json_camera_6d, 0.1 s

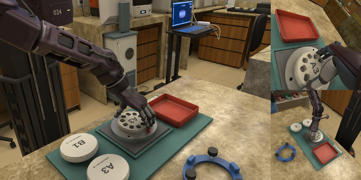R -3 88 654, -8 86 50, 98 15 -10, 81, tips 13 -17 99, 18 88 105, 4 92 104, -11 85 102, -23 83 88. Base. Camera 427, 0 -89 -45
{"arm": {"position": [-0.003, 0.088, 0.654], "rotation": [0.160, -0.486, 0.859, 0.984, 0.151, -0.098], "gripper": 0.081, "thumb": [0.013, -0.017, 0.099], "index": [0.018, 0.088, 0.105], "middle": [0.004, 0.092, 0.104], "ring": [-0.011, 0.085, 0.102], "little": [-0.023, 0.083, 0.088]}, "base": [0.000, 0.000, 0.000]}

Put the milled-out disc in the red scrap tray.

{"arm": {"position": [-0.006, 0.091, 0.655], "rotation": [0.162, -0.486, 0.859, 0.982, 0.165, -0.092], "gripper": 0.081, "thumb": [0.013, -0.020, 0.097], "index": [0.018, 0.094, 0.102], "middle": [0.003, 0.096, 0.101], "ring": [-0.011, 0.094, 0.099], "little": [-0.023, 0.089, 0.084]}, "base": [0.000, 0.000, 0.000]}
